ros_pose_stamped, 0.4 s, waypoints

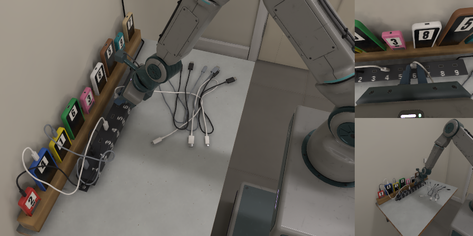R 646 -50 69, 62 1 -79, 2 -100 0, 15. Base. Camera 281 528 891, 18 -55 -81, -95 -31 -1
pose: {position: {x: 0.6462, y: -0.0497, z: 0.0692}, orientation: {x: -0.945, y: -0.008, z: -0.327, w: 0.001}}
gripper: {position: 0.0150}
base: {forward: 0.0000, left: 0.0000, turn_left: 0.000}

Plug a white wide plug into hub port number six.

pose: {position: {x: 0.6468, y: -0.0496, z: 0.0638}, orientation: {x: -0.945, y: -0.008, z: -0.327, w: 0.001}}
gripper: {position: 0.0000}
